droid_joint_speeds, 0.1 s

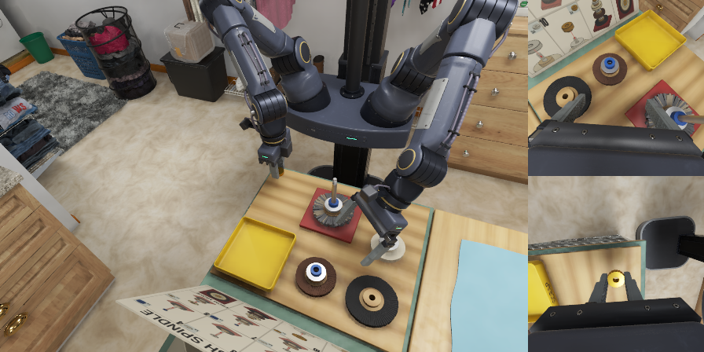R joints -1 40 27 99 -41 61 -41, 458 -81 70, 0 0 -100, -100 0 0, 29. L joints 2 37 -5 88 20 33 110, 613 181 90, 41 -41 -82, -71 -71 0, 110. Torso joints 511. Base. Camera 1016 240 752, -56 -38 -74, -44 89 -12

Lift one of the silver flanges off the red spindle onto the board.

[0.00, 0.01, -0.01, 0.00, -0.01, -0.02, 0.01, 0.99, 0.16, -0.58, 0.07, 0.66, -0.11, -0.10, -0.05, 0.37, 0.007, 0.000, 0.000, 0.00]
